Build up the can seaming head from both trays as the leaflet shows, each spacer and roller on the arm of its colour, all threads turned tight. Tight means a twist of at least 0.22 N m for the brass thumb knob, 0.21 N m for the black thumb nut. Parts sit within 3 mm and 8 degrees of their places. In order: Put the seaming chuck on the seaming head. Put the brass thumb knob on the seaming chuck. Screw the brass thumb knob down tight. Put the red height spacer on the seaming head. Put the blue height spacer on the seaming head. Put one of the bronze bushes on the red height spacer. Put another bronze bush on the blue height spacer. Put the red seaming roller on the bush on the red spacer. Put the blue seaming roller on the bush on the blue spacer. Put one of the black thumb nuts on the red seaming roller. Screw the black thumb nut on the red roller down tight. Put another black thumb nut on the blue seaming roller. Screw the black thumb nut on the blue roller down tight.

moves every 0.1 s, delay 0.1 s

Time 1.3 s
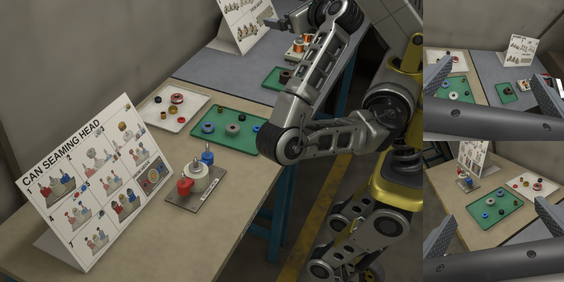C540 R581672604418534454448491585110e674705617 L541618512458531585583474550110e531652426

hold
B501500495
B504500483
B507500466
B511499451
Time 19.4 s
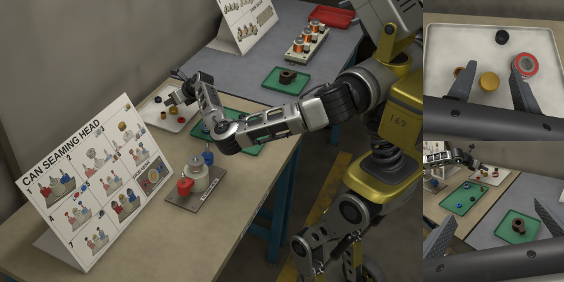C540 R613672623407534487483491598110e705706601 L458740588446568550567500574047e507703491

L500522499
L500513500
L501505500
hold
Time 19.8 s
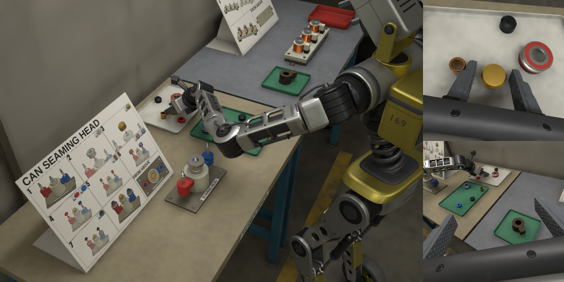C540 R613672623407534487483491598110e705706601 L458747588446568550568500574047e508705491

hold
L499500500
L499500500500500500460
L500500501500500500460
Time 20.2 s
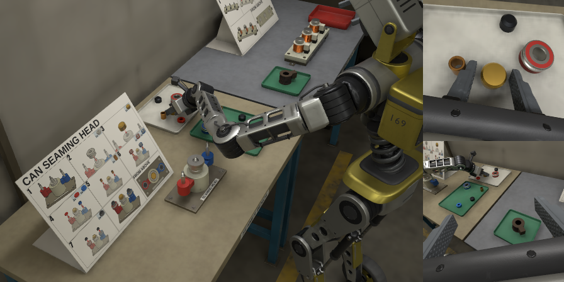C540 R613672623407534487483491598110e705706601 L458748587446568550567500574046e508705491

L500500500500500500460
L500500500500500500490
L500500500500500500490
L500500500500500500490
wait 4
L500488500
L501476497
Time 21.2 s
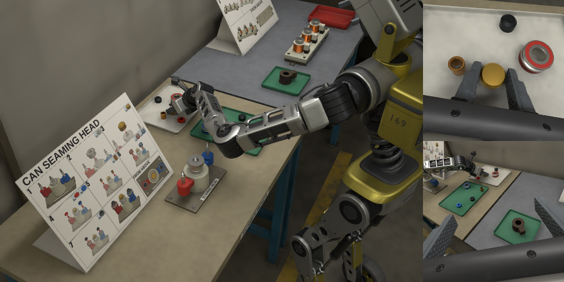C540 R613672624407534487483491598110e705706601 L458746587446568549567500574035e508704491

L503464488
L506460477
L509467464
L512479454e496481451
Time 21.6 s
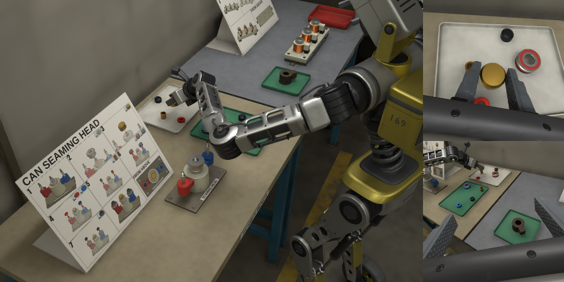C540 R613672624407534487483491598110e705706601 L460731578445568550567500574035e505699480

L513486450
L514488449
L514488448500501499500
L513488448
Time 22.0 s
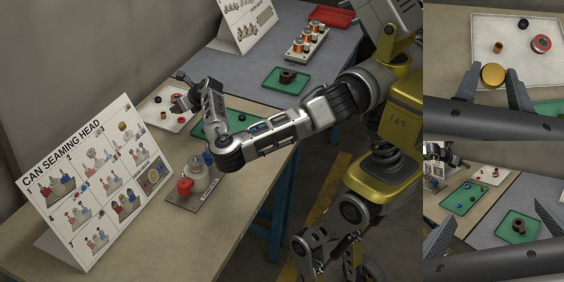C540 R613672624407534487483491598110e705706602 L466725556446567550568500573035e506688457

L513488448
L513488449
L513488449
L513488448
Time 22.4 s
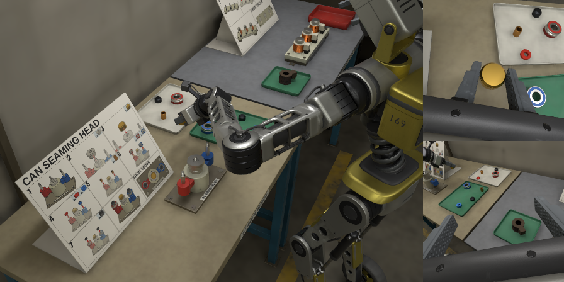C540 R613672623407534487483491598110e705706602 L471720533446568550568500573035e516666437

L513488448
L514488448
L514488448
L513488449501500500500
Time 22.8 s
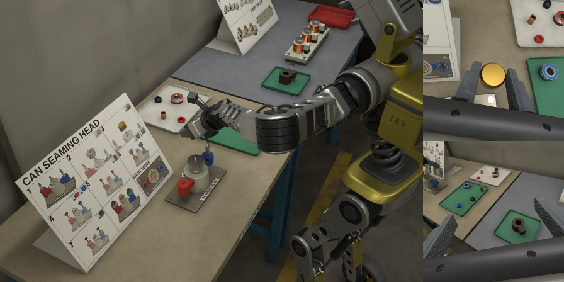C540 R613672623407534487483491598110e705706602 L477715511446568550569500573035e534642427

L511490453
L510494460500501500500
L507502473
L503509485
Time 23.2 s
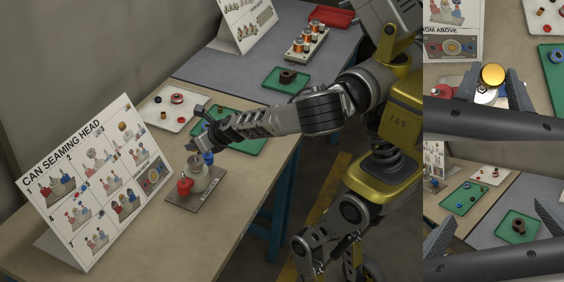C540 R613672623407534487483491598110e705706602 L482713494447567551569500572035e550632424

L501508494
hold
hold
hold
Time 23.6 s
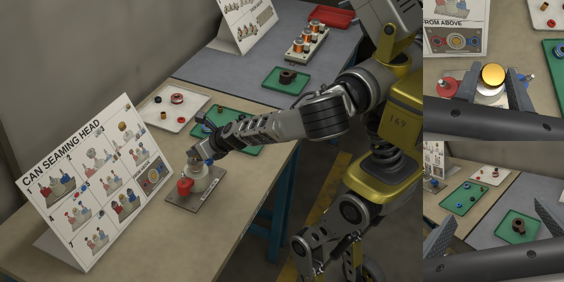C540 R613672623407534487483491598110e705706602 L482715493447568551569500572035e550634423

L499503500
L499506500
L499508500
L500508500
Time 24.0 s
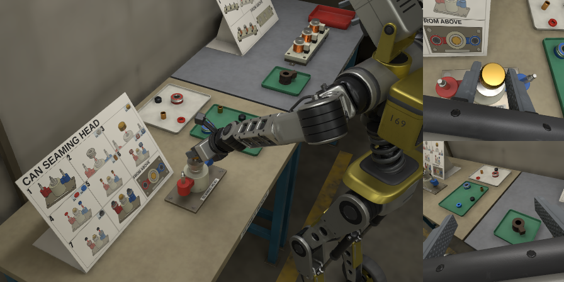C540 R613672623407534487483491598110e705706602 L482718493447568551569500572035e549636422

L500508500
L500508500
L500505500
hold
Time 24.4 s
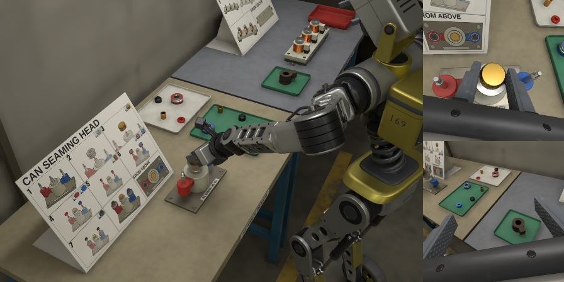C540 R613672623407534487483491598110e705706602 L482720493447567551569500572035e548640420

hold
L500502500500500500510
hold
hold
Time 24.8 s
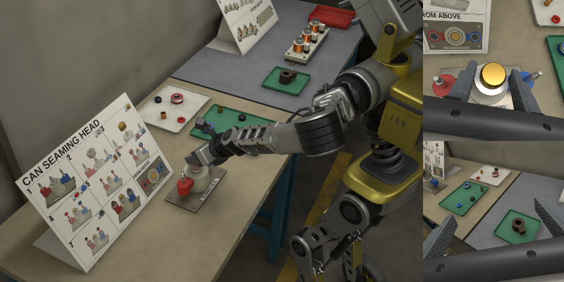C540 R613672623407534487483491598110e705706602 L482721493447567551569500572045e548641420

hold
hold
L500500499e502503498
Le504508495
Le505512493
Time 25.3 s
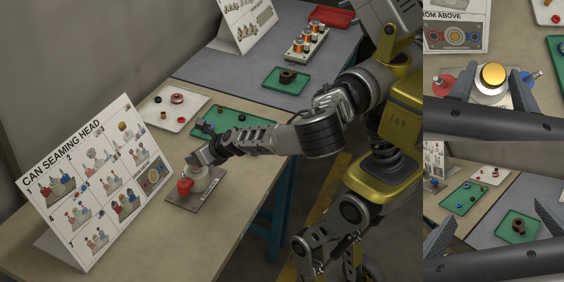C540 R613672623407534487483491598110e705706602 L482721493447567551569500572045e549642420

Le505514493
L500500500498499497500e499503499
L500500499493499492500
L500500499489500488500e479461527
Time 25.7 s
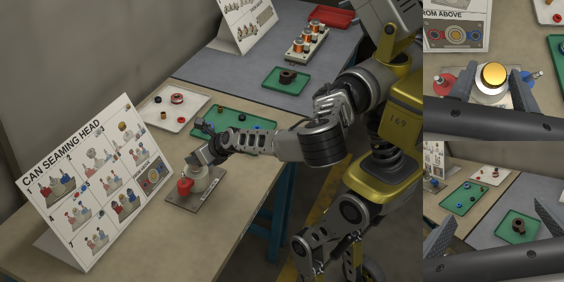C540 R613672623407534487483491598110e705705601 L482721492450572547569500573045e548641420

L500500500487500487500
L500500501488500487500e482480521
L501500500488500487500
L502501500488500487500
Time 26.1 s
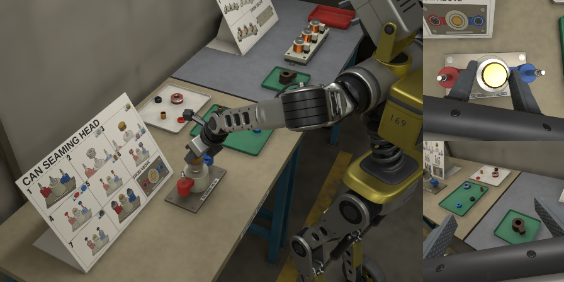C540 R613672623407534487484491598110e705705601 L482721492466588532569500572045e540632429

L501501500488500487500
L501502500488500487500
L501502500488500487500
L501502499488500488500
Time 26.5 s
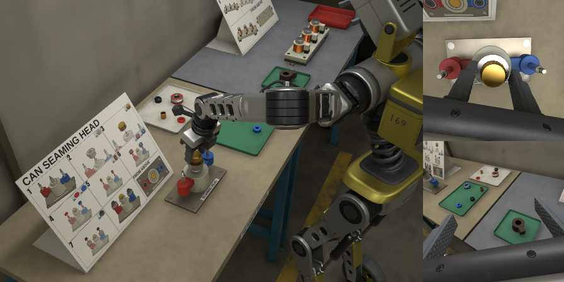C540 R613672623407534487483491598110e705706601 L482721492485598515569500572045e531635433

L502502499490500489500
L502502499492500490500
L501502499494500493500
L500502500496491496500
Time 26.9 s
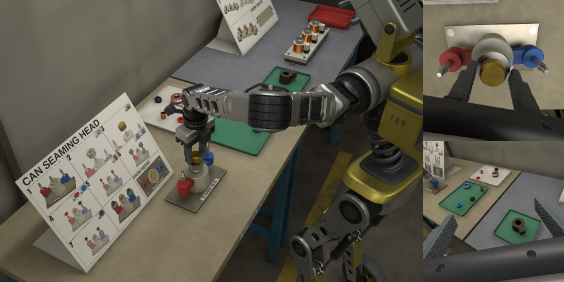C540 R613672623407534487483491598110e705706601 L483722492499600502569499572045e524640437

L500500500498472498500
L500500500499457500500
L499500500500452500500
L500500500500452500500
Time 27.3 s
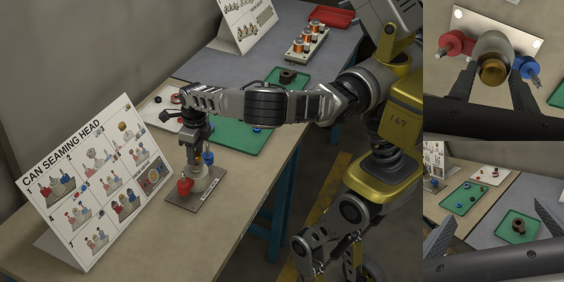C540 R613672623407534487483491598110e705706601 L483722492500600500521500598045e523638439

L500500500500452500500
L500500500500452500500
L500499500500452500500
L499499500500452500500
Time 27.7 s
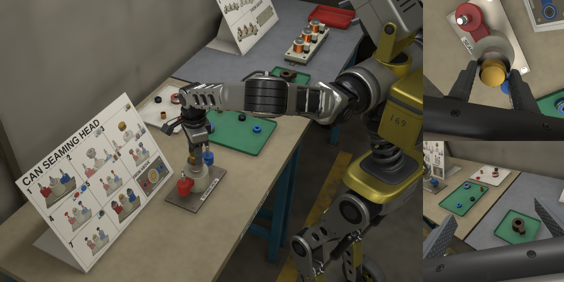C540 R613672623407534487483491598110e705706601 L483722492500600500451500587045e523633443

L500500500500452500500
L500500500500451500500
L500500500500451500500
L500500500500452500500
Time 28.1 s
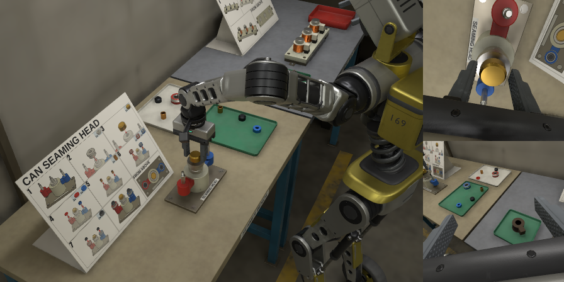C540 R613672623407534487483491598110e705706601 L483722492500600500405500532045e524627448

L500500500500452500500
L500500500500461500500
L500500500500480501500
hold
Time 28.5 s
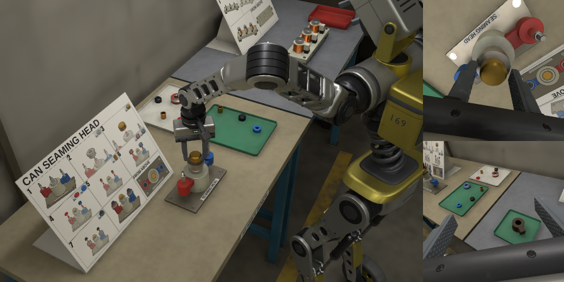C540 R613672624407534487483491598110e705705601 L483722492500600500402500479045e525622454

hold
L500500500501501500460
L500500500501500500460
L499500500500500500490
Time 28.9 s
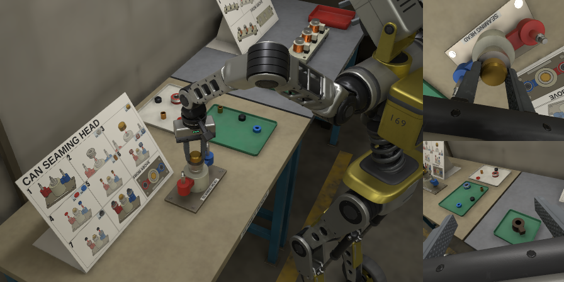C540 R613672623407534487483491598110e705706601 L483722492500600500402500478035e525622453

L499500500500500500490
L499500500500510500490
L499500500500531500500
L500500500500547500500
